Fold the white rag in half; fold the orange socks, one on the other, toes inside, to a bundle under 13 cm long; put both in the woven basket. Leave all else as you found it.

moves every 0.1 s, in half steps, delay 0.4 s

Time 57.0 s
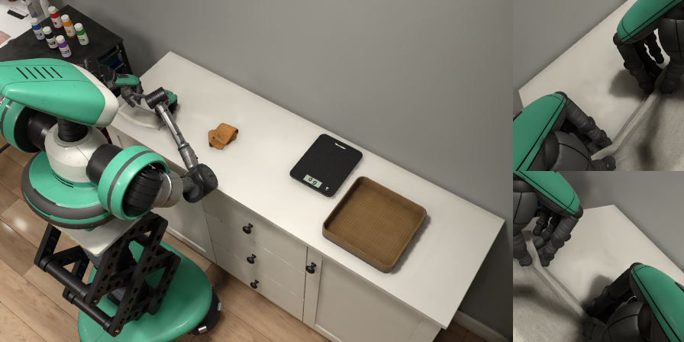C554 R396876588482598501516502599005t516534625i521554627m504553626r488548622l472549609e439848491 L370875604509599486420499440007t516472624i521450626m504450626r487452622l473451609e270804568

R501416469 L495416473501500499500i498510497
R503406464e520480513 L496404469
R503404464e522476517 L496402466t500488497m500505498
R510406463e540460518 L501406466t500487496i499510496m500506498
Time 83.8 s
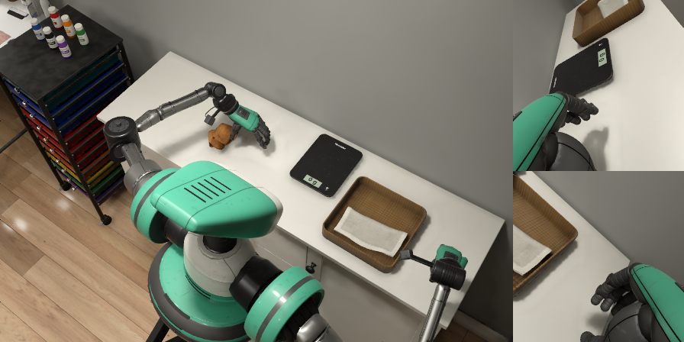C554 R604840409500600500548500588034t515522624i521571626m504572626r487572622l472574609e556823319 L471860544500600499406501535096t515512623i521395624m504394625r488393622l472396602e388804502

L471502522501508502500
L490500507
hold
hold
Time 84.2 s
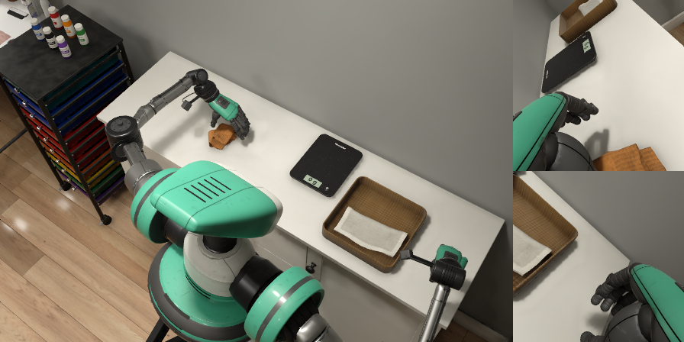C554 R604840409500600500548500588034t515522624i521571626m504572626r487572622l472574609e556823319 L456861556500600499412501547096t515512623i521395624m504394625r488393622l472396602e390804503

L498516507500512500500
L494536512500522500500
L495548509500518500500
L496548505500510500500
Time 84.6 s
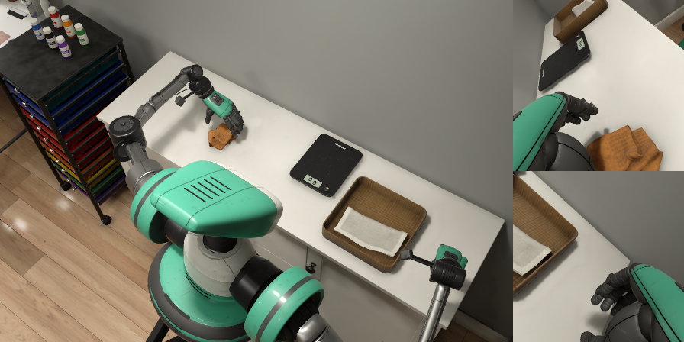C554 R604841409500600500548500588034t515522624i521571626m504572626r487572622l472574609e556823319 L453862558500600500414500550096t515512623i521395624m504394625r488393622l472396602e392805504

L498542501
L500532500
L500516500
hold
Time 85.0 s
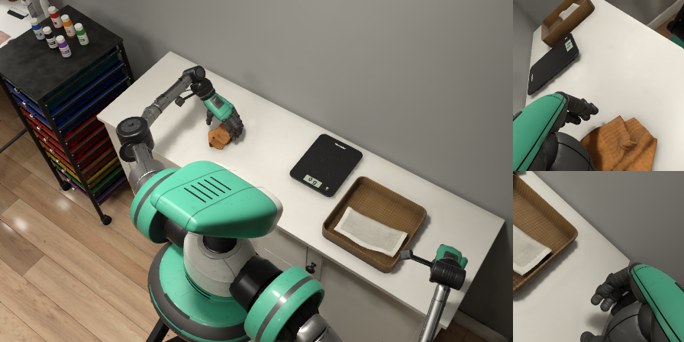C554 R604841409500600500548500588034t515522624i521571626m504572626r487572622l472574609e556823319 L452868560500600500419500559096t515512623i521395624m504394625r488393622l472396602e397809505

L500500500
hold
Lt500493501i500503501m500503500r500503500l500502501
L500500500t500487501i500508501m500508500r500509500l500506503
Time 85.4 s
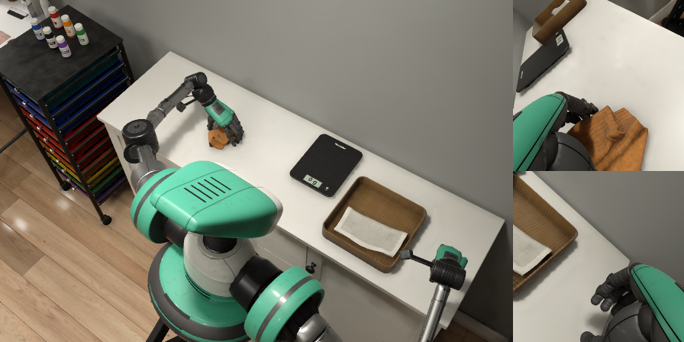C554 R604840409500600500548500588034t515522624i521571626m504572626r487572622l472574609e556823319 L452875560500600499420501561096t515512623i521395624m504394625r488393622l472396602e400811506

L502502499t500485501i500512501m500512500r500512500l500508504
L500504497t500487500i500509500m500512500r500510499
L500504497t500487500i500505498m500512500r500511500l500504502
Lt500486500i500507499m500512500r500511500l500507503
L500504500t500485500i500510499m500512500r500512500l500511503
Lt500486500i500512500m500512500r500511500l500516502
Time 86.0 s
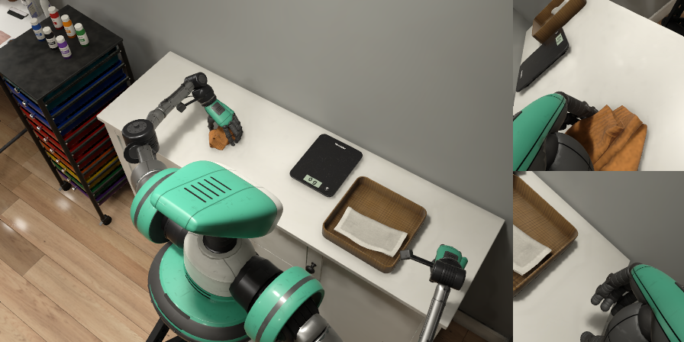C554 R604840409500600500548500588034t515522624i521571626m504572626r487572622l472574609e556823319 L452876560500600499420500561083t515501624i521403627m504401625r488401622l472401605e400812506

L502504499500500500500i500512500m500512500r500512500l500514501
L503504498t500490500i500512500m500512500r500512500l500511500
Lt500491500i500512500m500512500r500512500l500511500
Lt500490500i500511500m500510500r500505500l500510500
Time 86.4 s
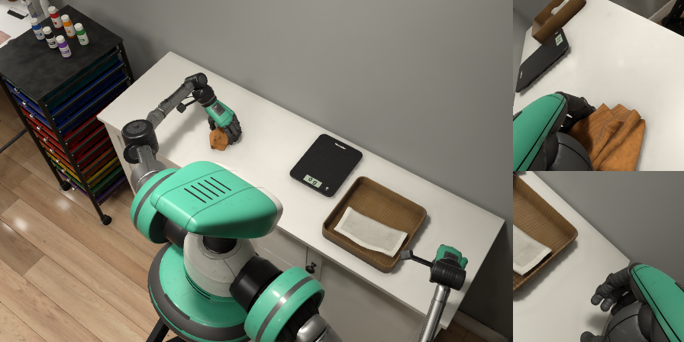C554 R604840409500600500548500588034t515522624i521571626m504572626r487572622l472574609e556823319 L452875560500600500420500561059t515488624i521413625m504415625r488415622l472410609e400812506

L503506498t500490499i500504500m500505500r500506500l500504500
Lt500494499i500504500m500503500l500503500
L503506498t500493499
Lt500495499r500506500l500506500
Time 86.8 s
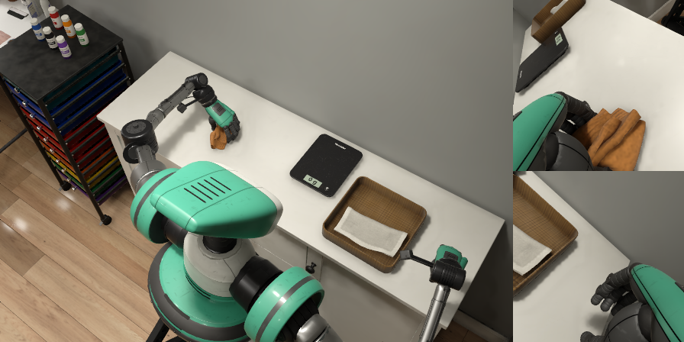C554 R604841409500600500548500588034t515522624i521571626m504572626r487572622l472574609e556823319 L452875560500600500420500561037t515481625i521428625m504429625r488429622l472426610e399811506

L503504498t500490498i500504499m500502499
Lt501486497i500506499m500504499r500505500l500505500
hold
L500504497i500505499m500503499r500502499
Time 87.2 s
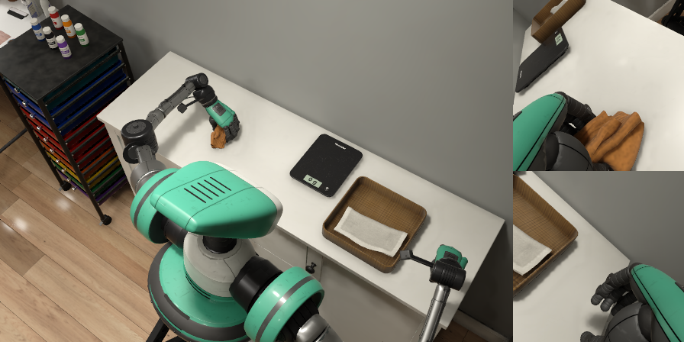C554 R604840409500600500548500588034t515522624i521571626m504572626r487572622l472574609e556823319 L452875560500600500420500561027t515477625i521434625m504435625r488435622l472433610e399811506

Lt500495499m500503500r500503499l500502500
Lt499498500m500502500
L500502500t499500500i500501500r500503500l500502500
Ll501502500
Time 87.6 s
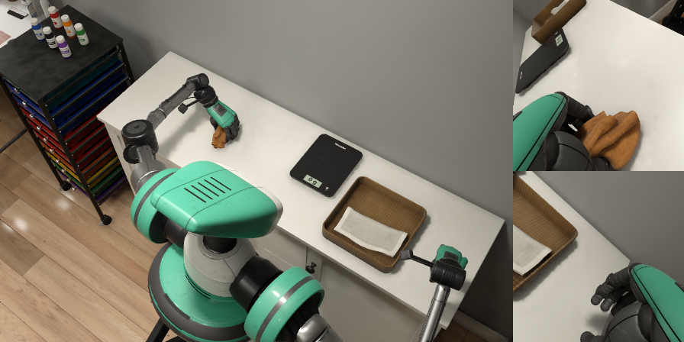C554 R604841409499600500548500588034t515522624i521571626m504572626r487572622l472574609e556823319 L453876559500600500420500561013t516466623i521438625m504438625r488440622l472439610e399812505

Lt499501500
L500504497t499501500
Li500500501
Lt500501501m500500501
L500504500
L502504499i500499500r500502500l500501500
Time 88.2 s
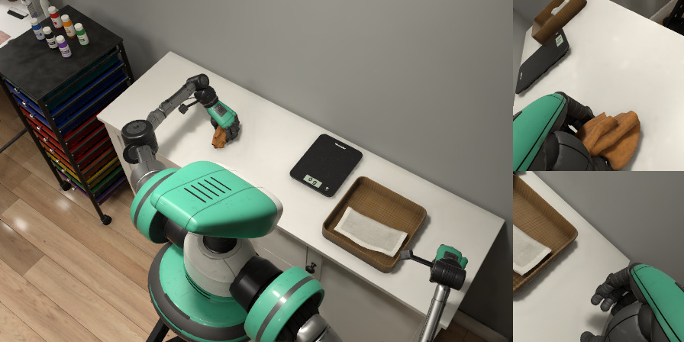C554 R604840409500600500548500588034t515522624i521571626m504572626r487572622l472574609e556823319 L453876559500600500420500561013t516468623i521439625m504440625r488443622l473441610e399812505

L502500499t500499500m500501500
L500484500r500503500l500502500
L500460500i500501500
L500436500
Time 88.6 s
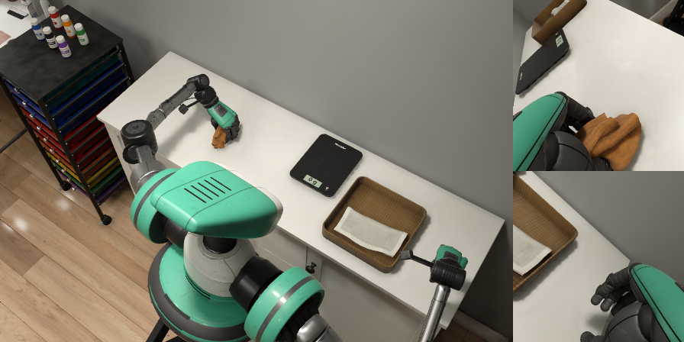C554 R604840409500600500548500588034t515522624i521571626m504572626r487572622l472574609e556823319 L454875559500600500420500561015t516470624i521440625m504440625r488443622l473442610e399812505

L500424497
L508420494
L520426487e491474502
L536448478
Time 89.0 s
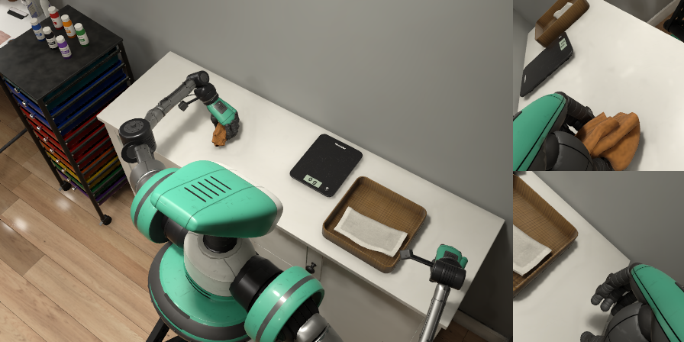C554 R604840410500600500548500588034t515522624i521571626m504572626r487572622l472574609e556823319 L454868559500600500420500561015t516470624i521439625m504440625r487445622l473444610e397809505

L545472470
L533488480
hold
hold
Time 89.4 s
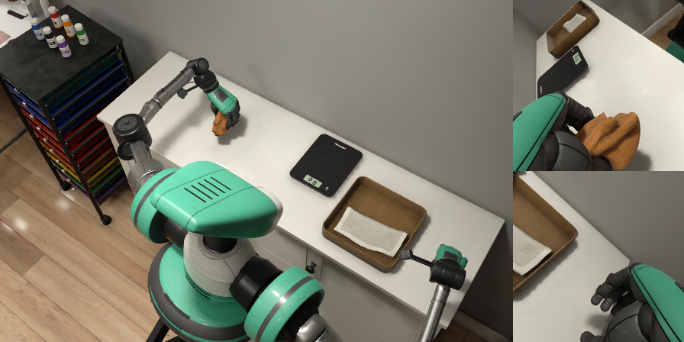C554 R604841409500600500548500588034t515522624i521571626m504572626r487572622l472574609e556823319 L457854557500600500420500561015t516470624i521440625m504441625r487445622l473444610e395805505

hold
L531500478500488497500
L564498458500476497500
L580498446500470497500
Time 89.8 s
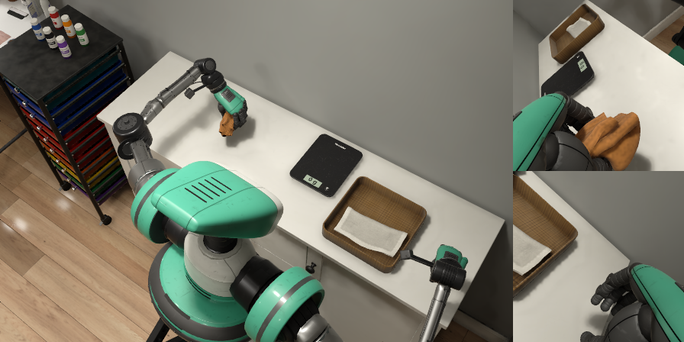C554 R604840409500600500548500588034t515522624i521571626m504572626r487572622l472574609e557823319 L462852553500600500420500561015t516470624i521440625m504441625r487445622l473444610e395804506

L587498443500468497500
L591498441499468496500
L592496442501466494500
L591498441501466494500
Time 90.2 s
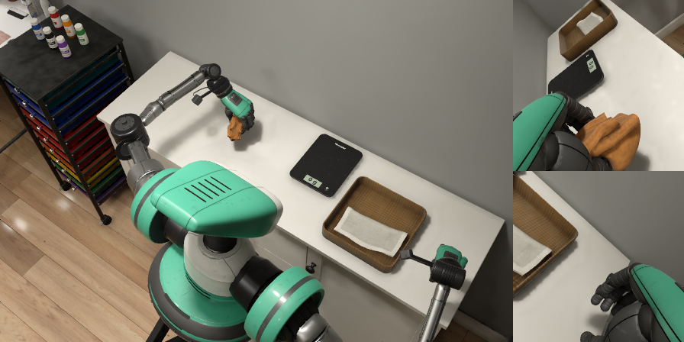C554 R604840409500600500548500588034t515522624i521571626m504572626r487572622l472574609e557823319 L473851546501600500413501549015t516470624i521440625m504441625r487445622l473444610e393804504

L591498441501466494500e522506509
L591496441501466494500e531508511
L592496442501468494500e541514514
L590498443500468497500
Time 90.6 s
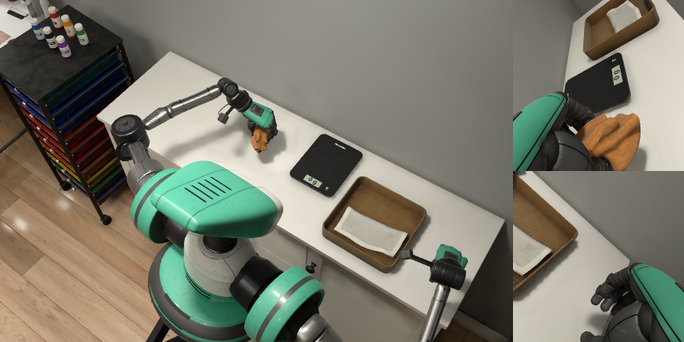C554 R604840409500600500548500588034t515522624i521571626m504572626r487572622l472574609e557823319 L493851534504600501403503526015t516470624i521440625m504441625r487445622l473444610e394806505

L590498443500466497500
L591496441501466494500
L589498442501466494500
L589496442502466496500
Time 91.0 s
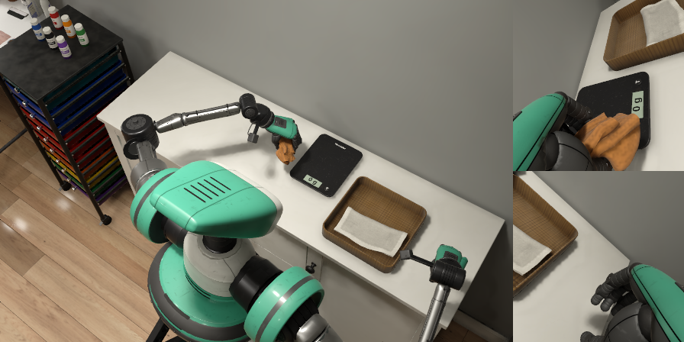C554 R604841409500600500548500588034t515522624i521571626m504572626r487572622l472574609e556823319 L513851522506600503400506502015t516470624i521440625m504441625r487445622l473444610e404809508

L590498443502466496500
L590498443502466496500e607520491
L590498443500466497500
L590496443500466497500
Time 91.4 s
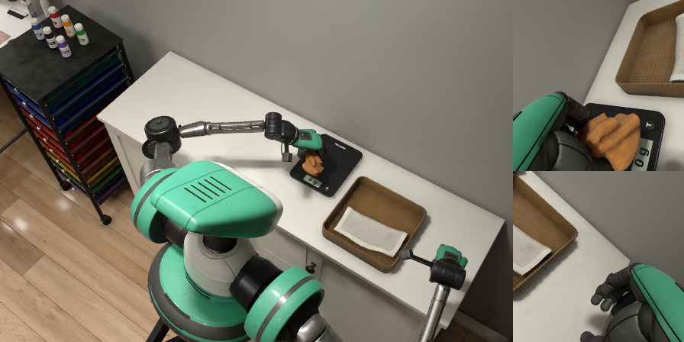C554 R604840409500600500548500588034t515522624i521571626m504572626r487572622l472574609e556823319 L530850511508600505402509480015t516470624i521440625m504441625r487445622l473444610e416813510

L590498443501466494500
L589498442502466496500
L589498442502466496500e615496442
L590502443502466496500e609488432
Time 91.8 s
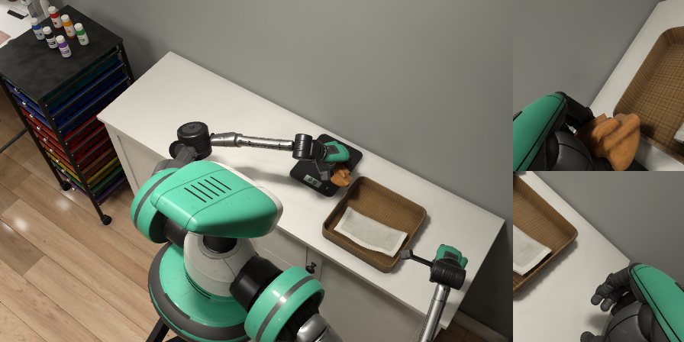C554 R604840409500600500548500588034t515522624i521571626m504572626r487572622l472574609e556823319 L550850499509599507411511456015t515470624i521440625m504441625r487445622l473444610e439818508

L584512448502468496500e598492424
L564540458500476497500e570504431
L541572474499484498500e540518447
L519586488
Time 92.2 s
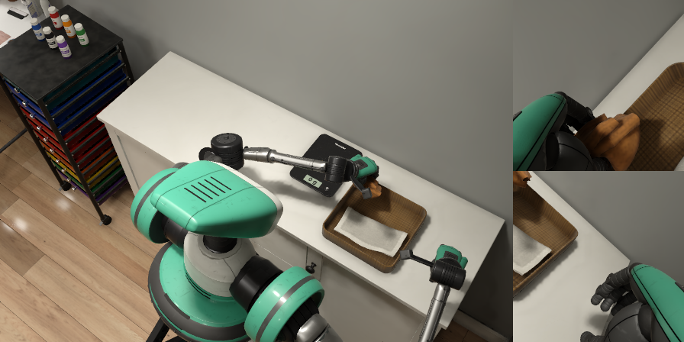C554 R604841409500600500548500588034t515522624i521571626m504572626r487572622l472574609e556823319 L572850485510599510427514433014t515470624i521440625m504441625r487445622l473444610e469819494

L503586498e501522484
L498570501e498506497
L498546501e501494502
L498522501e502496503
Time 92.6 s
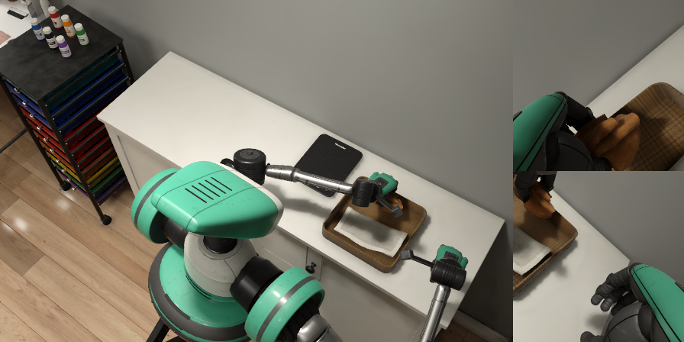C554 R604840409500600500548500588034t515522624i521571626m504572626r487572622l472574609e556823319 L582860479510599512436515425014t515470624i521440625m504441625r487445622l473444610e479820483

hold
hold
hold
hold
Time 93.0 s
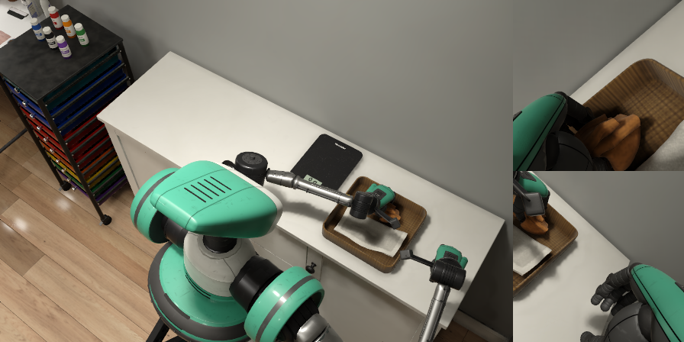C554 R604841409499600500548500588034t515522624i521571626m504572626r487572622l472574609e556823319 L582873479510599512436515425014t515470624i521440625m504441625r487445622l473444610e480822481

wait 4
L499498498t499504501i500495501m500495501r500494501l499493501
Lt499514501i500483501m500485501r500484501l498484502
L499496498t500522500i500476500m500480500r500474500l499471500
Lt500519499i500479499m500479499r500474499l500480500
L499496498m500485499l501486498
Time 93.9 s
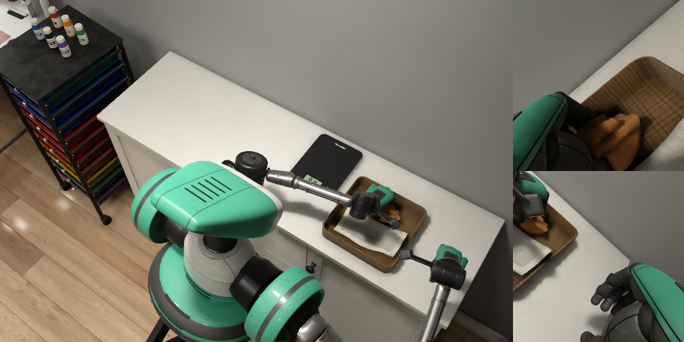C554 R604841409500600500548500588034t515522624i521571626m504572626r487572622l472574609e556823319 L582873479510599512436515425015t515470624i521440625m504441625r487445622l473444610e480822481

Ll501492498
L499496498t500502500r500497499
hold
L499492498
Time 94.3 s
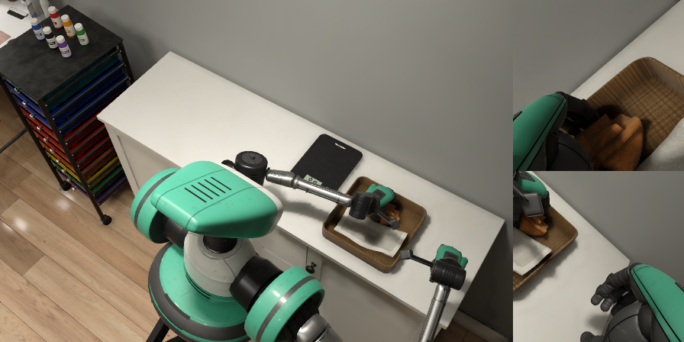C554 R604841409500600500548500588034t515522624i521571626m504572626r487572622l472574609e556823319 L582872478510599512436515425061t515491624i521414625m504416625r487415622l472416611e480822482

L499474498
L498450501
L497424502
L491406505e500460520
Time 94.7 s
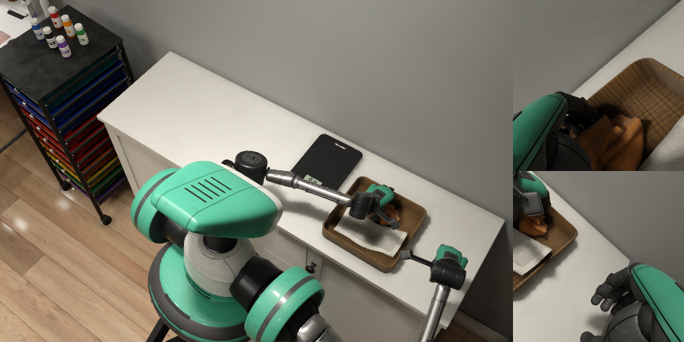C554 R604841409500600500548500588034t515522624i521571626m504572626r487572622l472574609e556823319 L582872478510599512436515425065t515493624i521413625m504413625r487413621l472411609e480822482

L470406510e486462534
L445416514e467474548
L420442524e447490559
L406462529e431498561
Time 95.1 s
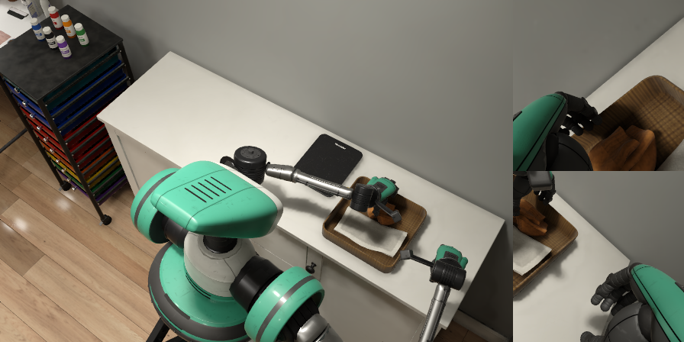C554 R604841409499600500548500588034t515522624i521571626m504572626r487572622l472574609e556823319 L581859478510599511436515425065t515493624i521413625m504413625r487413621l472410609e480818484

L399474532e420500557
L398478531e418500551
L396478529e414498546
L399478530
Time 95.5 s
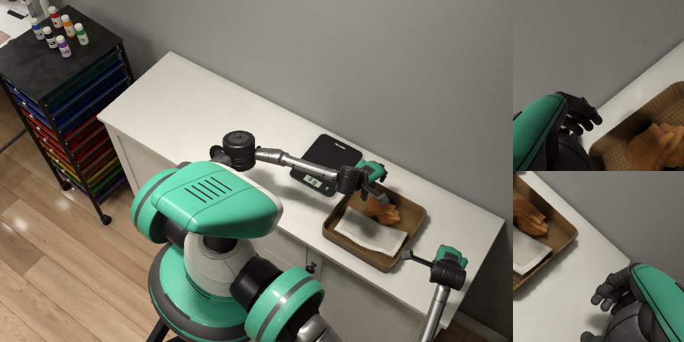C554 R604841409499600500548500588034t515522624i521571626m504572626r487572622l472574609e556823319 L568844482511599512436516425065t515493624i521413625m504413625r487413621l472410609e473813493

L408480528
L424486523
L454492513
hold
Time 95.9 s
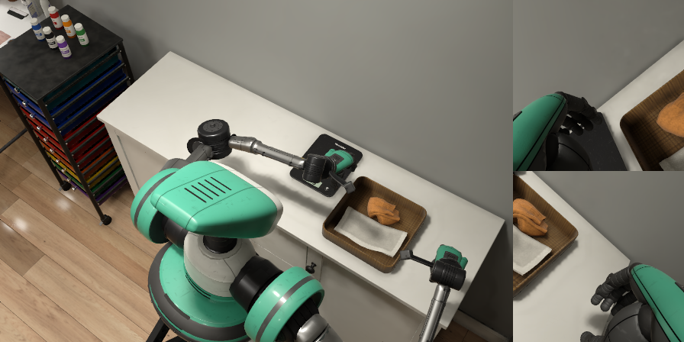C554 R604841409499600500548500588034t515522624i521571626m504572626r487572622l472574609e556823319 L546838488511599512436516425065t515493624i521413625m504413625r487413621l472410609e455813505

L498500501501500502500
hold
L500500500
hold
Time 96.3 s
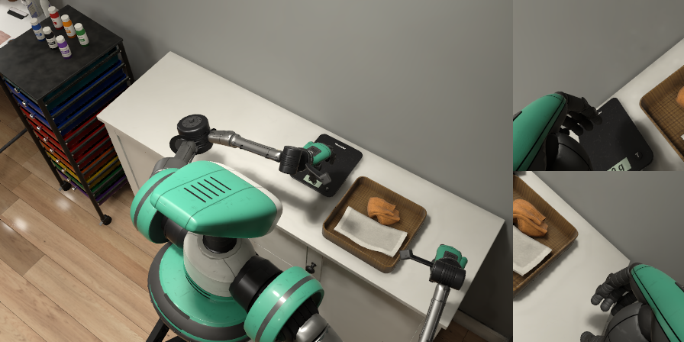C554 R604840409500600500548500588034t515522624i521571626m504572626r487572622l472574609e556823319 L533835492511599512436516425065t515493624i521413625m504413625r487413621l472410609e440812510

hold
hold
hold
L500500500
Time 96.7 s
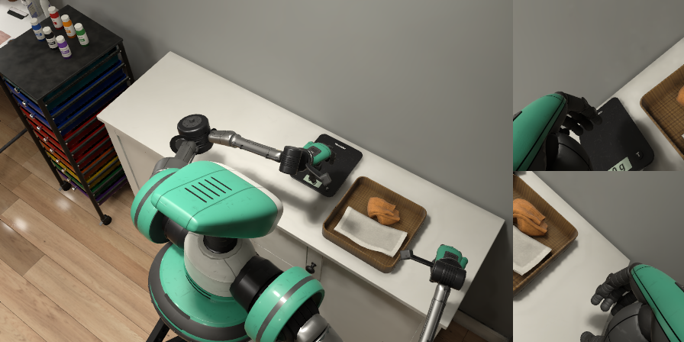C554 R604840409500600500548500588034t515522624i521571626m504572626r487572622l472574609e557823319 L533835492510599512436516425065t515493624i521413625m504413625r487413621l472410609e440812510

hold
hold
hold
hold
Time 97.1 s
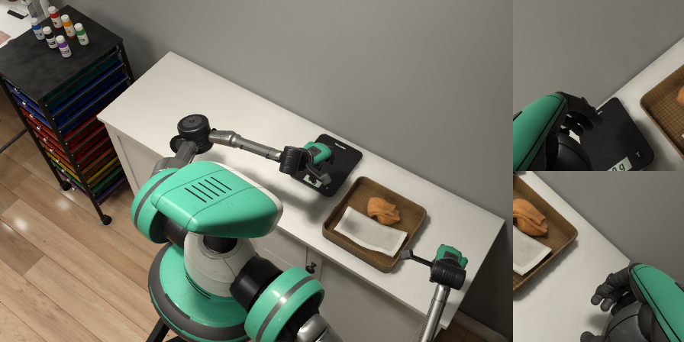C554 R604841409500600500548500588034t515522624i521571626m504572626r487572622l472574609e557823319 L533835492510599512436516425065t515493624i521413625m504413625r487413621l472410609e440812510

hold
hold
hold
hold
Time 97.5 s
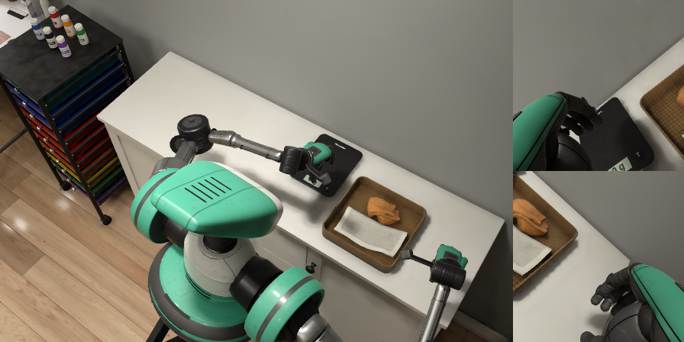C554 R604840409500600500548500588034t515522624i521571626m504572626r487572622l472574609e557823319 L533836492510599512436516425065t515493624i521413625m504413625r487413621l472410609e440812510

done
